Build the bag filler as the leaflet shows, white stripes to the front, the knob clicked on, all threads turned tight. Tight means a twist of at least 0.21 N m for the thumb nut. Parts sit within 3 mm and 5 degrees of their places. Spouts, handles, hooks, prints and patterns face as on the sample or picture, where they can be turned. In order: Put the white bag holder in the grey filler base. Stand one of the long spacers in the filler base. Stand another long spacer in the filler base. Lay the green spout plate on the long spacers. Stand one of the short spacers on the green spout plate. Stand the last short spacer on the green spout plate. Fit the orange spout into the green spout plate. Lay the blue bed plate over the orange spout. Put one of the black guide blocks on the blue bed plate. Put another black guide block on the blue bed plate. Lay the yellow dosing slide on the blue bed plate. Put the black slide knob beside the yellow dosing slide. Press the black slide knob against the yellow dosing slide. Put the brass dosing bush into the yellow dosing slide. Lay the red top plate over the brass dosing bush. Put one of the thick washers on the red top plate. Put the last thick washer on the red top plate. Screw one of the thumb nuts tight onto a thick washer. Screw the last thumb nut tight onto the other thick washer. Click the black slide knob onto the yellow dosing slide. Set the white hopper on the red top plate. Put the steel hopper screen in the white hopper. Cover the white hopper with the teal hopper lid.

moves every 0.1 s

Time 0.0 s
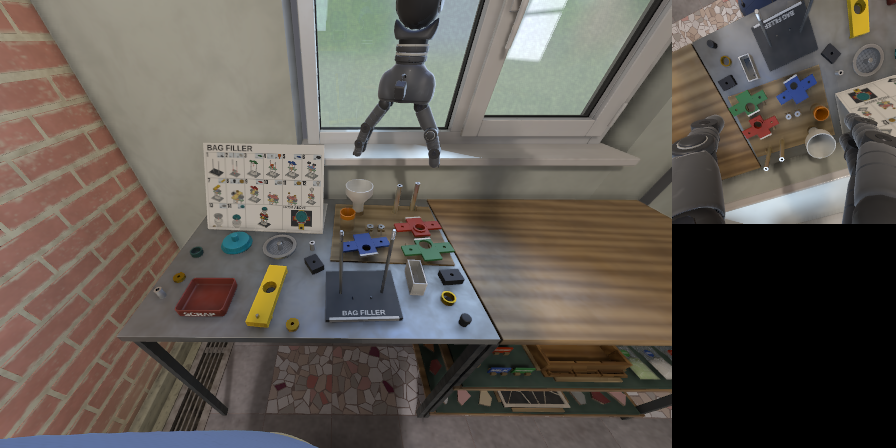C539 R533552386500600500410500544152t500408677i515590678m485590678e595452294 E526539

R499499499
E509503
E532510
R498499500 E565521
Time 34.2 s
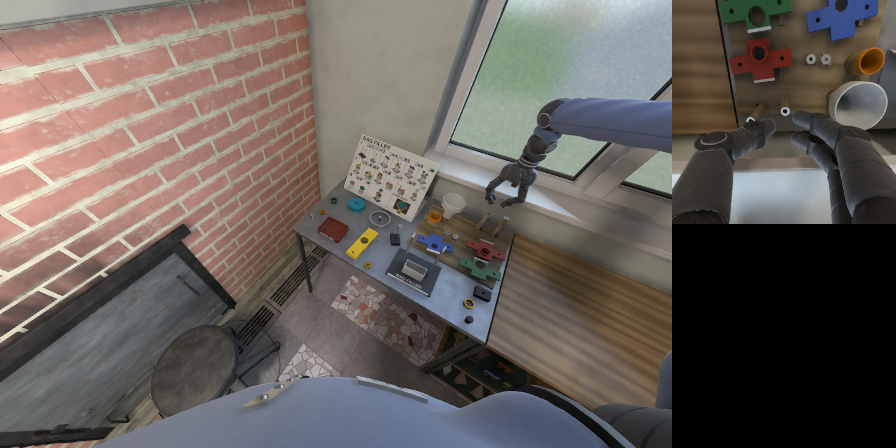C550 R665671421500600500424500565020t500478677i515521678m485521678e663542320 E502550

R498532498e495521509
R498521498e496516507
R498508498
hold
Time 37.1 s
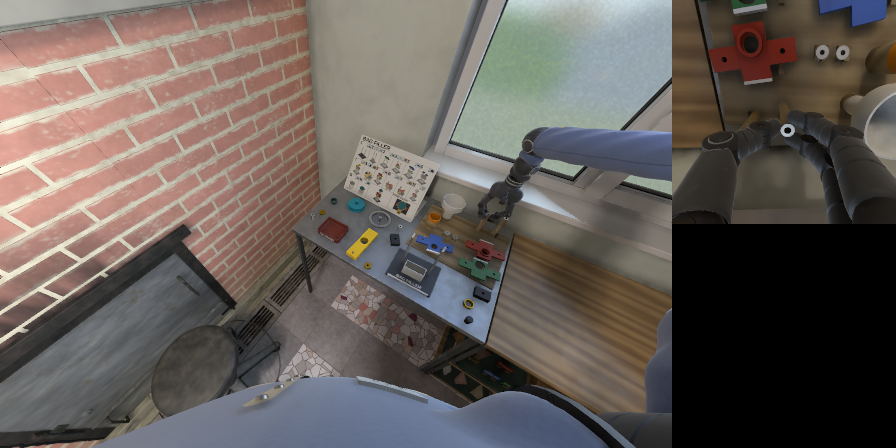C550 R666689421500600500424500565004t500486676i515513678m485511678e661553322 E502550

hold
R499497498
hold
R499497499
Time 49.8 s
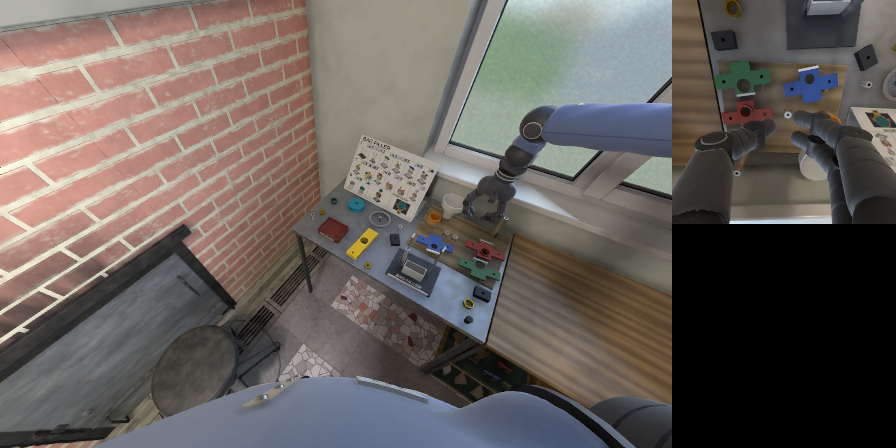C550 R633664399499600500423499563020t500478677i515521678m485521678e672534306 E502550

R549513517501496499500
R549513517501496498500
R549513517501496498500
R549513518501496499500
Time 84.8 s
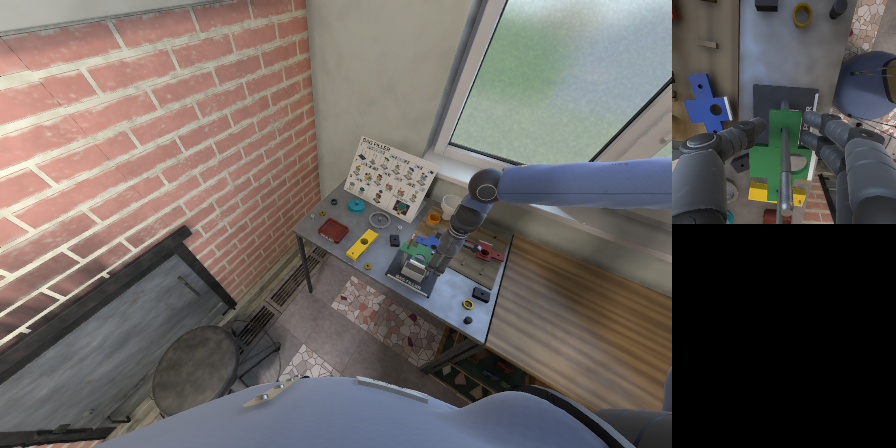C550 R590686362498600501445500416046t500465677i515534678m485534678e671548310 E502550

R499482499t500504500i500496500m500495500
R499470499500499500500t500512500i500488500m500487500
R498460499t500512500i500488500
R494451502500498499500t500503499i500497499m500497499
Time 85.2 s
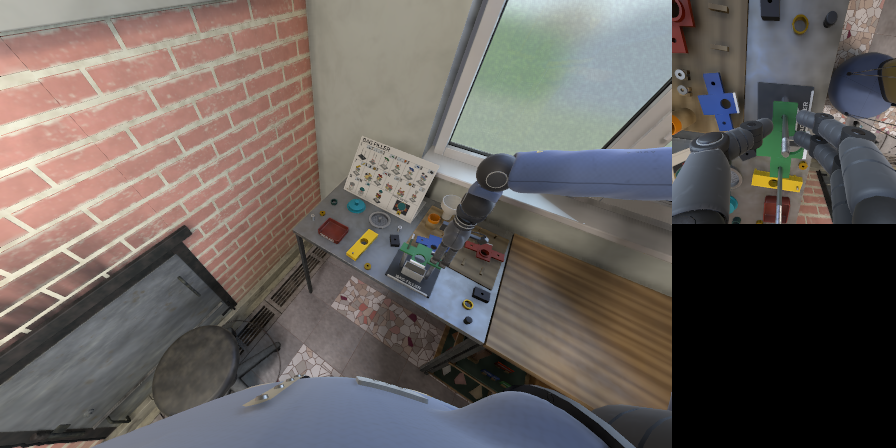C550 R590673362498600501446500416026t500475677i515524678m485523678e673544307 E502550

R489447505499496499500t500512496i500490497m500490497
R479451512499495499500t500504499i500497499m500496499e490475512
R469458520499495499500t500513496i500489497m500489497e479476526
R459474526499495499500t500518493i500485495m500485495e471484538
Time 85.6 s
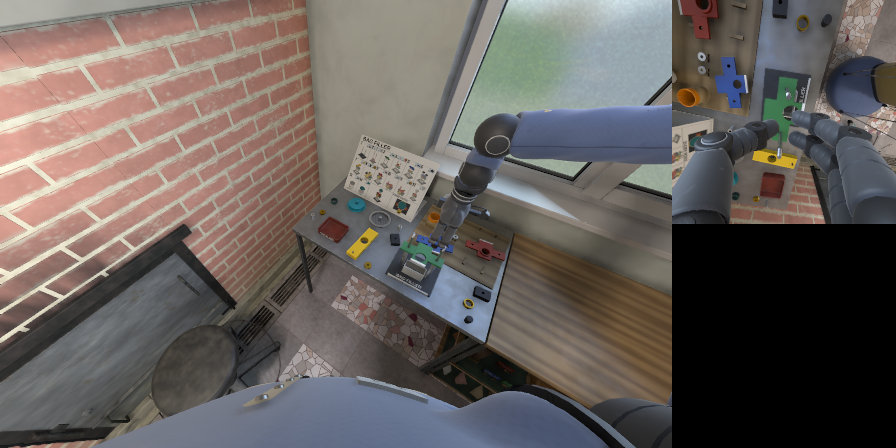C550 R580652369499600501452500412009t500485673i515517676m485515676e668532312 E502550

R454489530500496500500t500499501i500500501m500500501e467490542
R452502530500497500500t500489504i500507503m500508503e462497545
R453509529500497500500t500486506e461503543
R453513529500497500500t500493503e461508541
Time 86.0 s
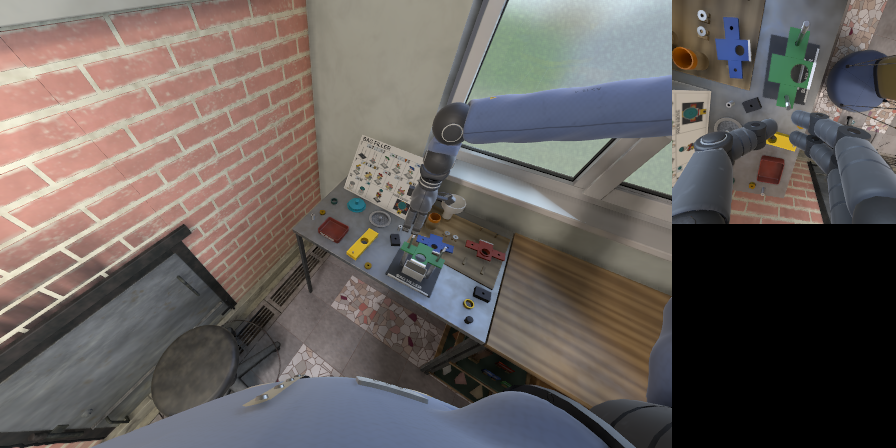C550 R561655381499600500457499410018t500479676i515519677m485519678e652529332 E502550

R454513529501497500500i500502501e460509538
R453514529501497500500e457510537
R454514529501497500500e459511533
R453514530501496500500e458511531
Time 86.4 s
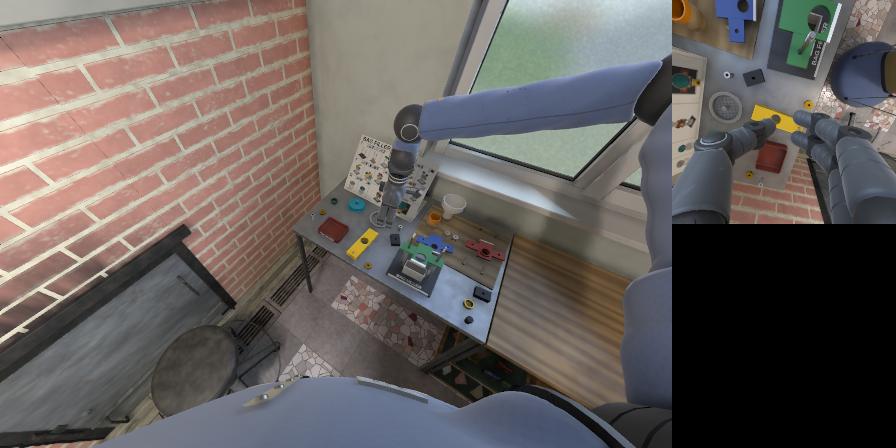C550 R542661395499600500461499408020t500478677i515521678m485520678e633533348 E502550

R453514530501496500500e455513530
R453513530501497500500e453513528
R453514530501497501500e454514525
R454513530501497501500e452515523
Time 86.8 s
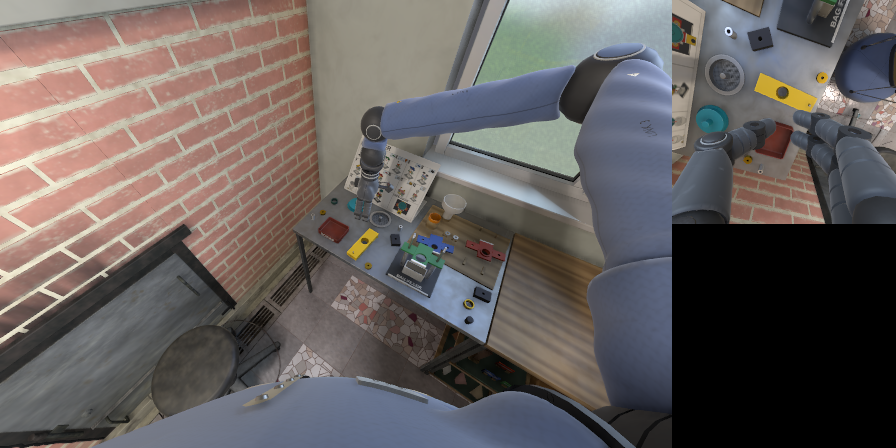C550 R526667406499600499465499406020t500478677i515521678m485520678e613537360 E502550

R454514529501497500500e452515521
R454514529501497500500e450514519
R454514530501497500500
R455513529501497500500
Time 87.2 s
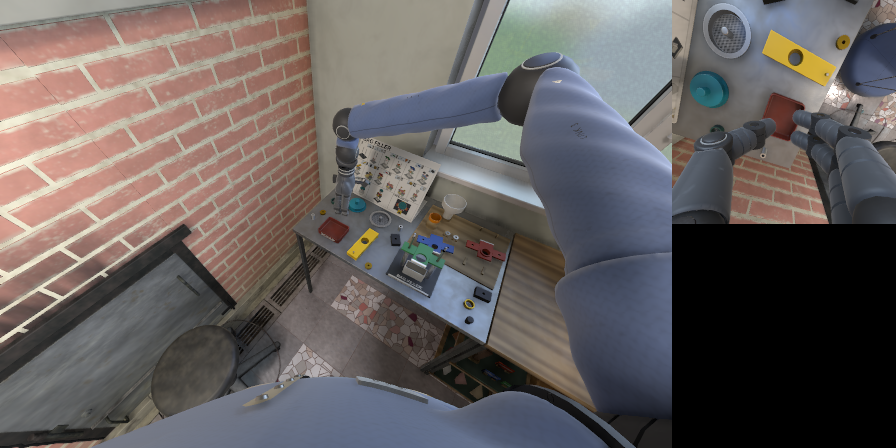C550 R504674421499600499470499405020t500478677i515521678m485520678e591543369 E502550

R454513529502497500500
R454514530502497500500
R454516530501497500500
R455519529501497500500e437520505
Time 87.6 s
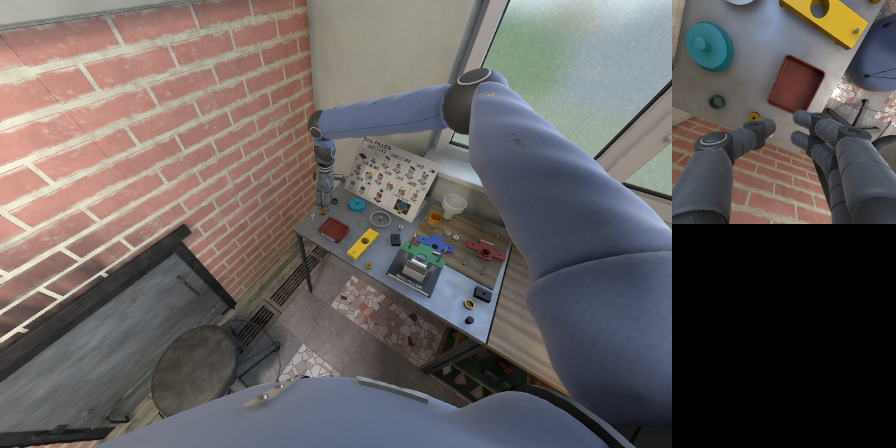C550 R485681434500600499474499403020t500478677i515521678m485520678e567550373 E502550

R458523527501497500500
R460529526502496500500
R467536522502496500500
R477538515502497500500
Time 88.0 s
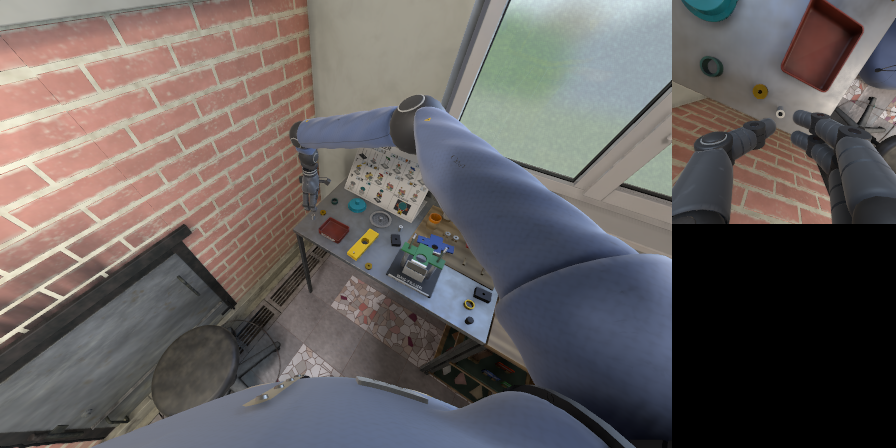C550 R470695445500600499479499402020t500478677i515521678m485520678e542561373 E502550

R487537508502498500500
R495529503502498500500
R500519500
R502508500
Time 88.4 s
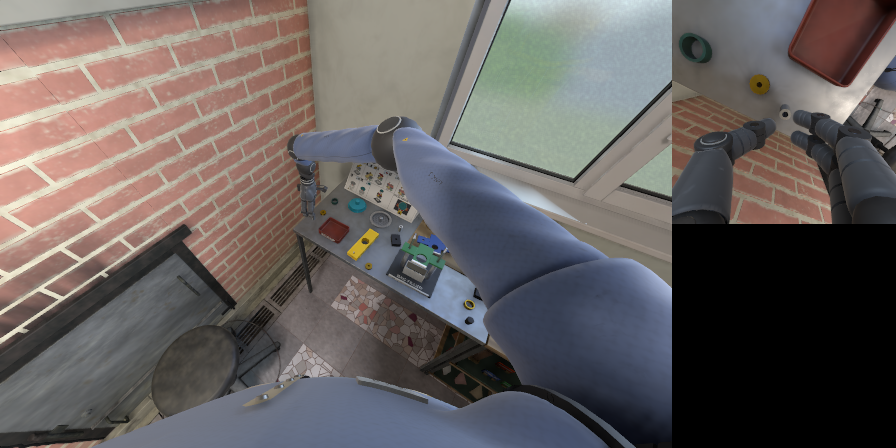C550 R468706446500600500481500402020t500478677i515521678m485520678e532571371 E502550

hold
hold
hold
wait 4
R501499498
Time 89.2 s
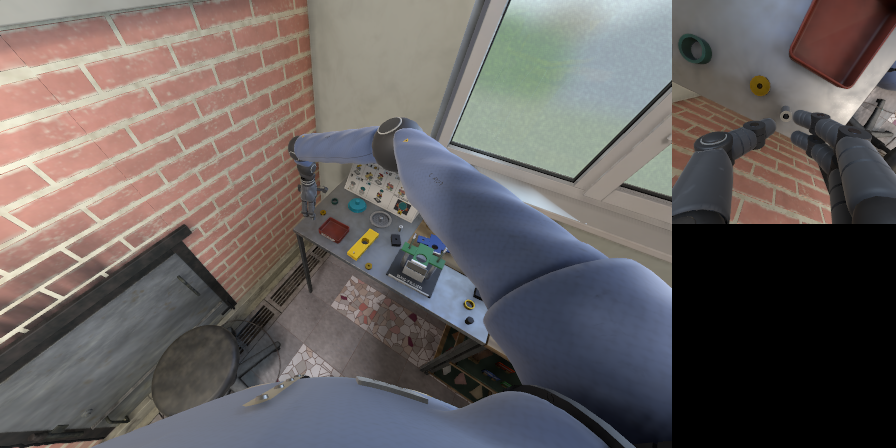C550 R468707447500600500481500402020t500478677i515521678m485520678e533572371 E502550

hold
hold
hold
R503501500
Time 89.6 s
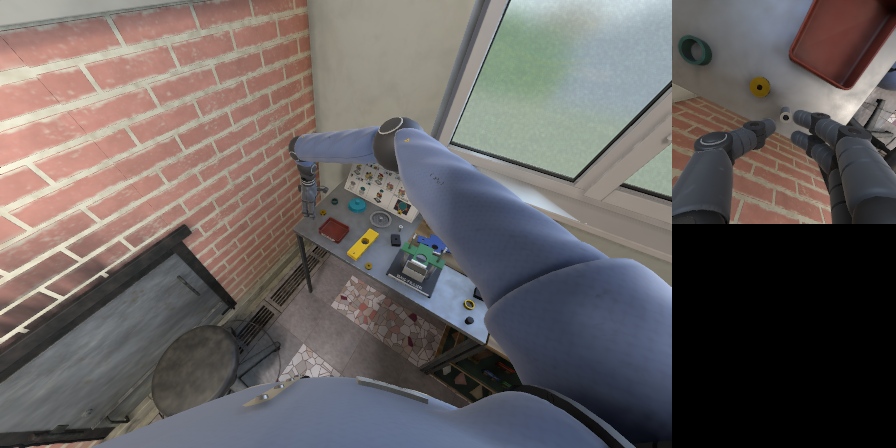C550 R469707447499600501481500402020t500478677i515521678m485520678e533572371 E502550

R506504500499500499500t500501500
R505507500t500504498i500497499m500498499
R501510499t500501500i500499500m500501500
R500511499t500503499i500497499m500498499
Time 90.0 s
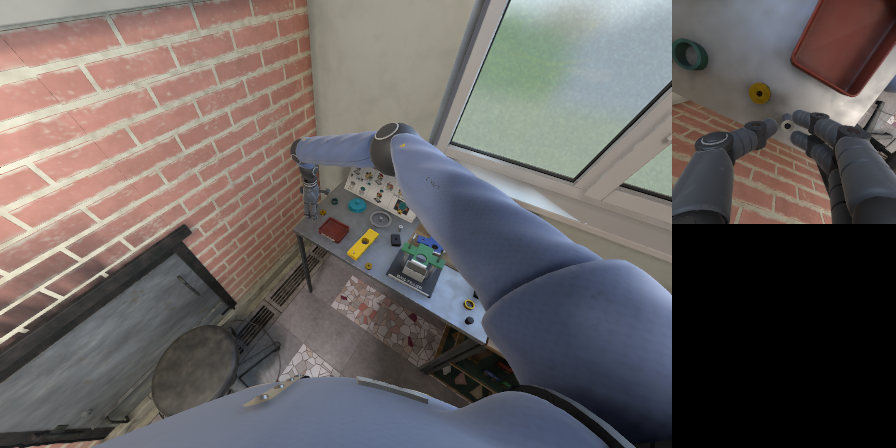C550 R470711447500600499481499402017t500480676i515519678m485520677e531575370 E502550

R500511499t500506498i500495498m500495499
R500510498t500509497i500493498m500493498
R499509498t500497501i500502501m500501501
R499504499
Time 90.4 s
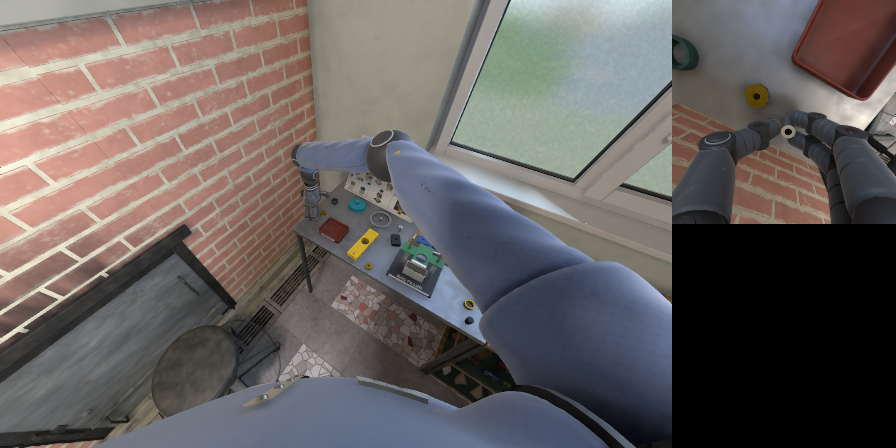C550 R470715447500600499481499402011t500483675i515516677m485517677e529578369 E502550

Rt500493503i500505502
Rt500497501i500502501
Rt500504500i500495500m500496500
Rt500506500
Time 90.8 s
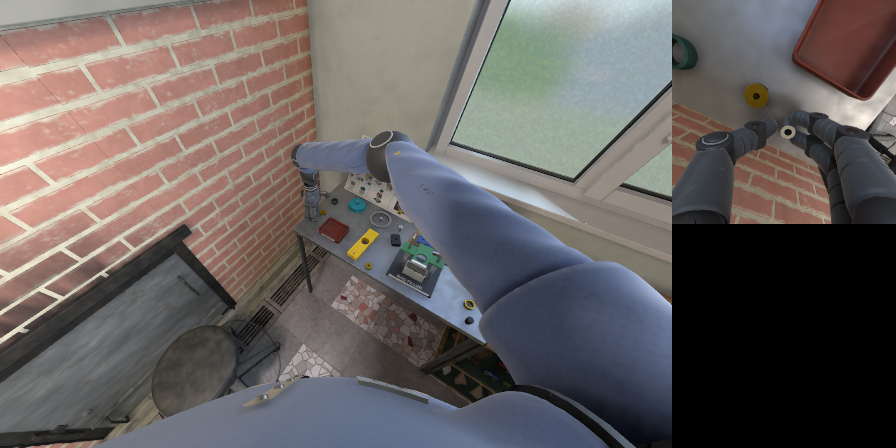C550 R470715447500600499481500402014t500481677i515517678m485518678e529579369 E502550

Ri500494500m500495500
Rt500505500i500495500m500495500
R500499498t500503500i500495500m500495500
Rt500502499i500498499m500499500
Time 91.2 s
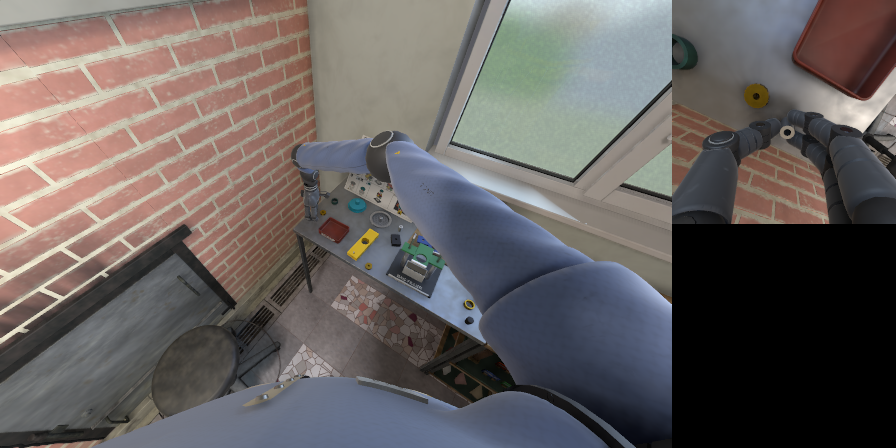C550 R470715447500600500481500402006t500485677i515513679m485514678e529579369 E502550

Rt500506497i500496498m500497498
Rt500509496i500494497m500495497
Rt500510496i500493497m500494497
Ri500493497m500493497
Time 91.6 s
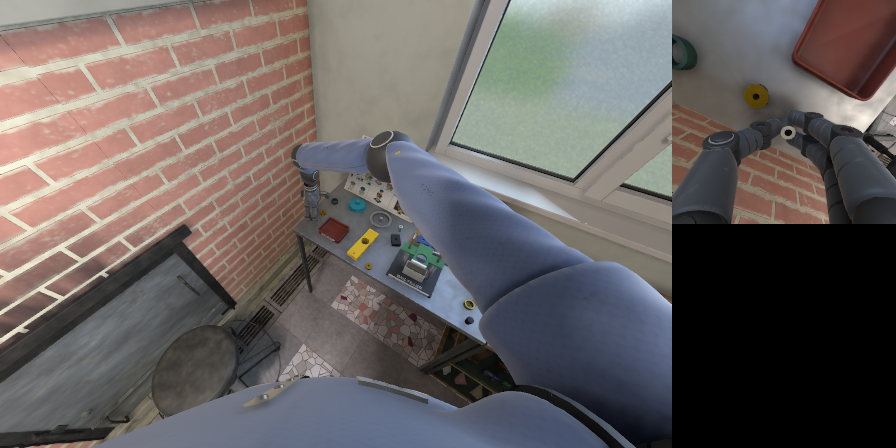C550 R471716447500600500481500402004t500486676i515512678m485513677e529579369 E502550

hold
Ri500493497
Rm500494498
R500495499
R500489499
R504482496
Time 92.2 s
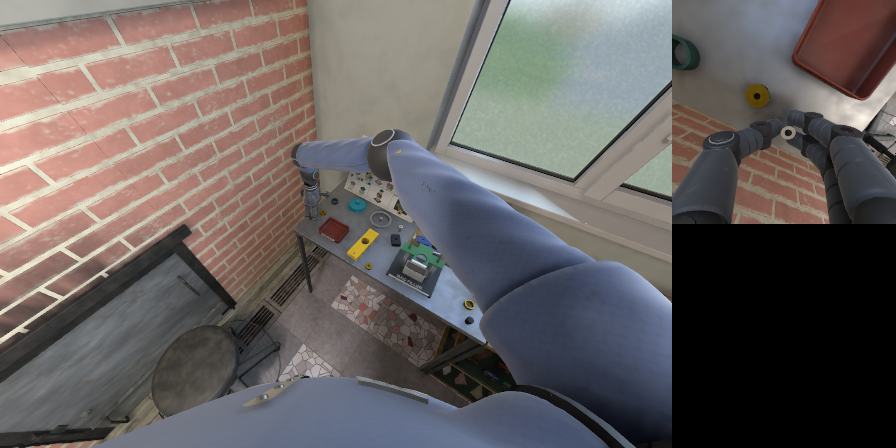C550 R471714447500600500481500402004t500486676i515512678m485513678e530577369 E502550

R511476490
R522472483e540475510
R531470478e550471509
R536470473
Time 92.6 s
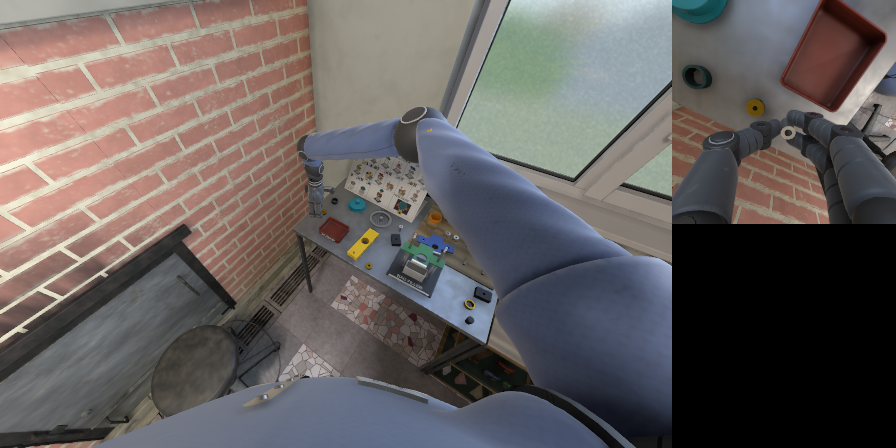C550 R479703441500600500481501402004t500486676i515512678m485513678e548565373 E502550

R539470471
R539473471498500500500
R539473472
R539474471
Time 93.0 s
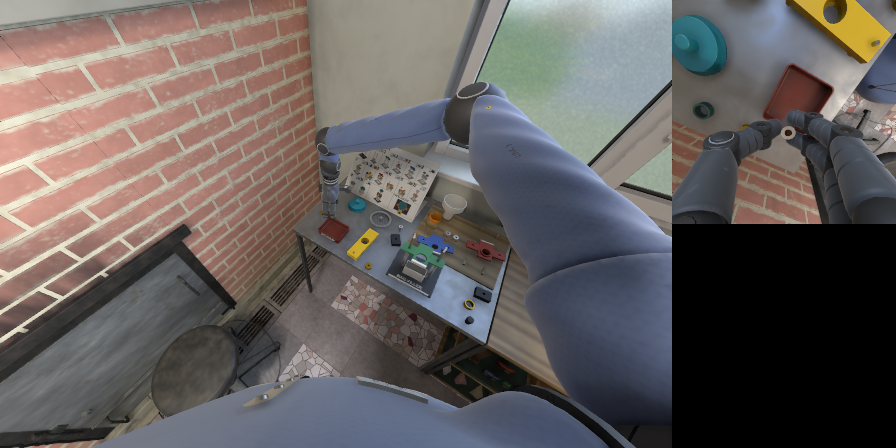C550 R495691429500600500481500402004t500486676i515512678m485513678e573555373 E502550

R540474471498499500500e548479492
R540474470
R540474471498500500500
R540475470
